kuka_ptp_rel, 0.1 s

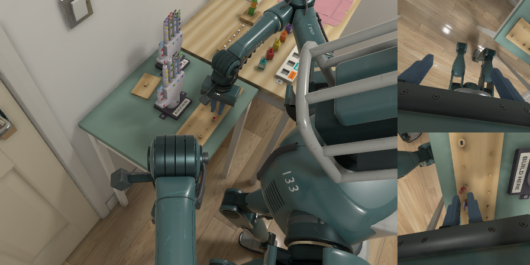R joints 110 75 -118 137 -93 81 -20, 308 -278 73, 1 0 -100, 99 -17 1, 15. L joints 135 45 -98 118 -51 97 -107, 316 156 310, 0 0 -100, 0 -100 0, 110. Torso joints 313. Base. Camera 259 336 877, 9 -53 -84, -97 -25 5

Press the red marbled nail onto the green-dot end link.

R: PTP_REL {A1 -1.17, A2 -0.35, A3 -0.46, A4 0.10, A5 -1.34, A6 -0.92, A7 3.67}
